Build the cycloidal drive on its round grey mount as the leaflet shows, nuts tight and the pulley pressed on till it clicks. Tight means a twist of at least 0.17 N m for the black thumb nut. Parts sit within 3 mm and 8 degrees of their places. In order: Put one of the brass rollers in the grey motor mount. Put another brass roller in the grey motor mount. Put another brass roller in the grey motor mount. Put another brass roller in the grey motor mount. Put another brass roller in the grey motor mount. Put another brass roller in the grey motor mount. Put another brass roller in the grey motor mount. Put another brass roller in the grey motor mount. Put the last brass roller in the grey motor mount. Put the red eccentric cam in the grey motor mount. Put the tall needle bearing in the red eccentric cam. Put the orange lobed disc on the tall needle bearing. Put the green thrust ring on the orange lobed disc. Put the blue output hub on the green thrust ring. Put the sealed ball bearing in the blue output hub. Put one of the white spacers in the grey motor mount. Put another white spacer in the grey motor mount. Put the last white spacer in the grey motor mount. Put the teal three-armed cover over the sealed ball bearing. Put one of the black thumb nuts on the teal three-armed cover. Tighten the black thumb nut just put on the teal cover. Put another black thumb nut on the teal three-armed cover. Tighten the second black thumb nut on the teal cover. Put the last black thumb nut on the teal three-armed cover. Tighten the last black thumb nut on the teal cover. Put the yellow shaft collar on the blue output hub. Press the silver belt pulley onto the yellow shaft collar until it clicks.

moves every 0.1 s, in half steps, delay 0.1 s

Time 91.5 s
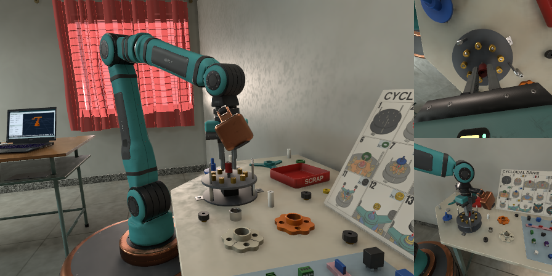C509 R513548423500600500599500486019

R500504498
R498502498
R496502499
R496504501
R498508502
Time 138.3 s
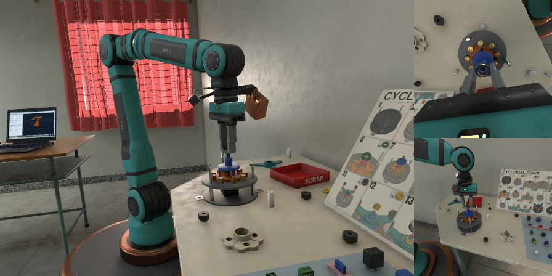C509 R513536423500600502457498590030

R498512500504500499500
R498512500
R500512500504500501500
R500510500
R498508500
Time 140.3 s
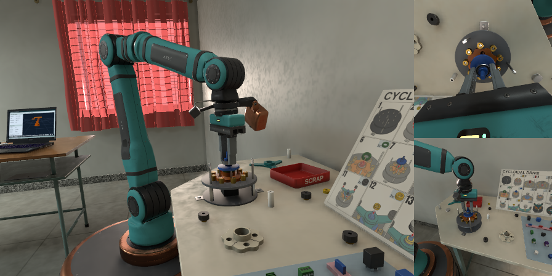C509 R512544424500600500457500590030

hold
hold
R498500500500500500510
R498500500500500500508
hold
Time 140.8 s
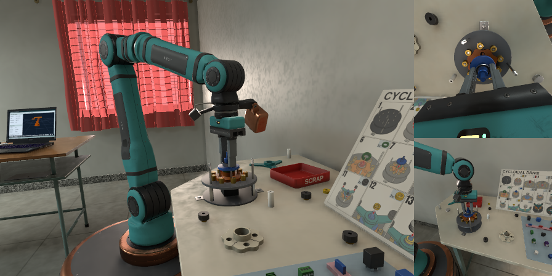C509 R512545424500600500457500590040

hold
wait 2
R500484502
R500470500
R504444497
R509426490
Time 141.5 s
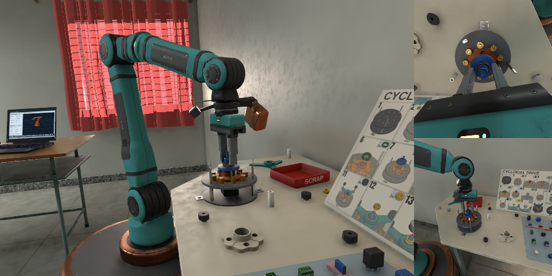C509 R513541423500600500457500590038

R519428483
R530442473500500500496
R542468461
R552488449
R563512441
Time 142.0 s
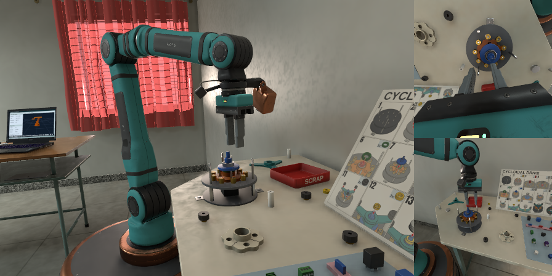C509 R520531417500600500457500590034

R568534436
R565562439
R556584446
R546594458
R535590468
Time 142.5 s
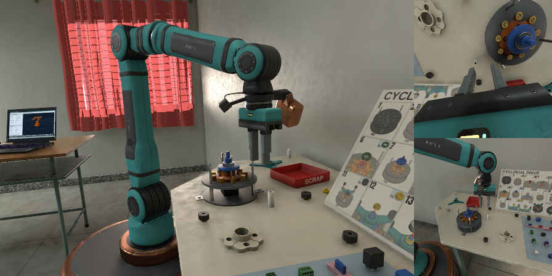C509 R533544405499600501457499590034

R523570480
R512548488
R503526495
R500510500
hold
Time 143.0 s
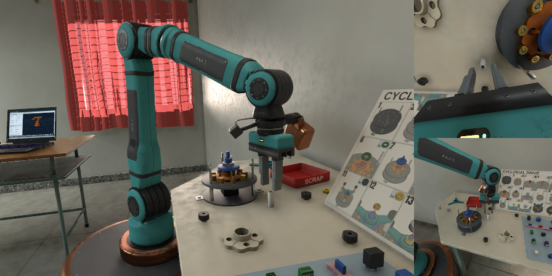C509 R536555402500600500457499590034

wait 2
R498504502
R500512502
R500526500
R500536500
R498536502
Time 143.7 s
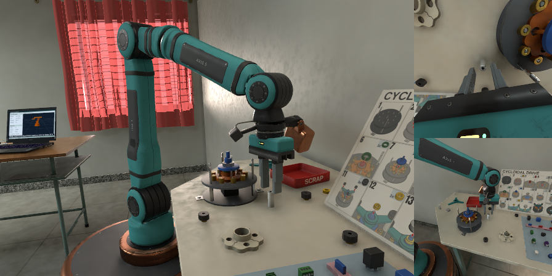C509 R536557402500600500457500590034

R498526502
R498514502
hold
hold
R500498502500500500466
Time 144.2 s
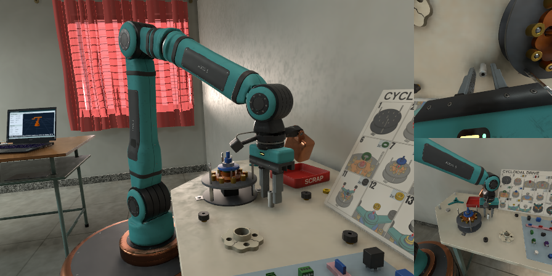C509 R536562402500600500457500590034

hold
hold
R498496502
hold
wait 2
R496486503
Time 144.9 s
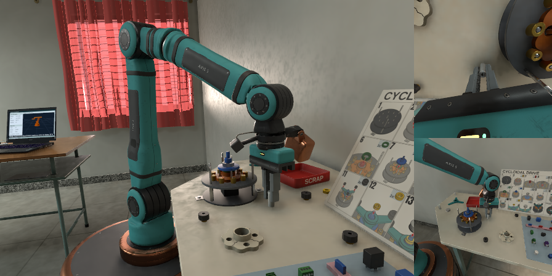C509 R536562402500600500457499590013

R492468503
R475436508500498500500
R452410516500494500500
R417388528500490500500
R387380537500488500500
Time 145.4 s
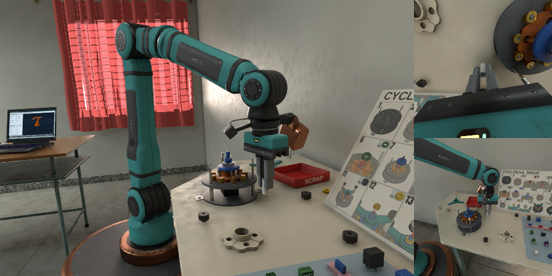C509 R530550404500600500454500589013

R365392543500486500500
R361414543500486500500
R379446538500488502500
R406472532498490502500
R440496520
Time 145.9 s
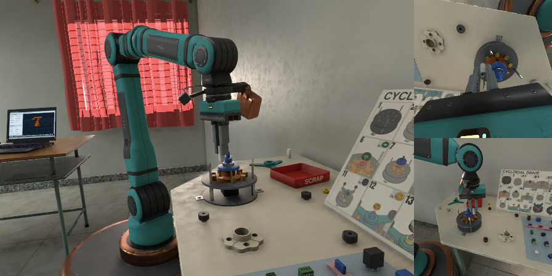C509 R504533412501600500446500584013

R467506511
hold
hold
R496500501
hold
R498498500
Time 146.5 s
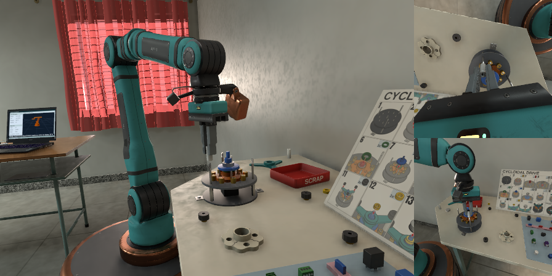C509 R500534413500600500445500583013

hold
R498500500
R498504500500498500500
R498508500
R498508500
R498508502
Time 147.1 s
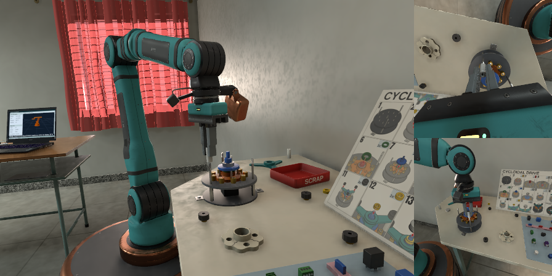C509 R500535413500600500444500583013

R499504504
R501502504
R500502500
R502504500
R502508502
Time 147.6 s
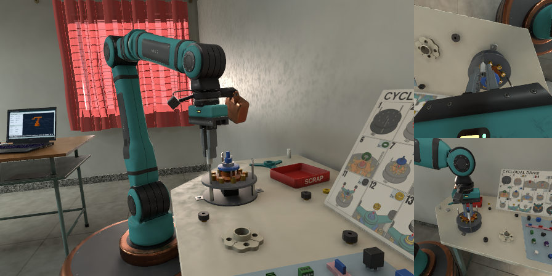C509 R500537413500600500444500583013

R501510504
R501512504
R500512502
R498510500
R496508499
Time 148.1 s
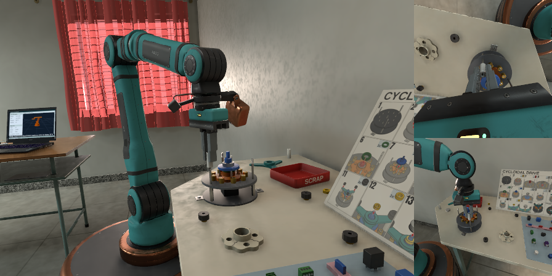C509 R500539413499600500444500583013

R494504499
R494504499
R496506501
R500508502
R500510502
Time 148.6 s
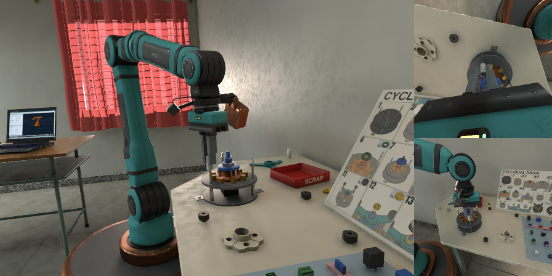C509 R500541413500600500444500583013

R500512502
R498512502
R498512500
R498512500
R498512500
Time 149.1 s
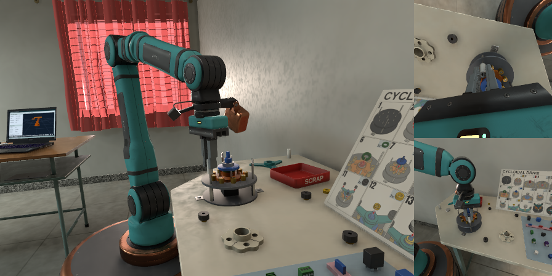C509 R500544413500600500444500583013

R498512502
R498512502
R500512502
R500512500
R498512500
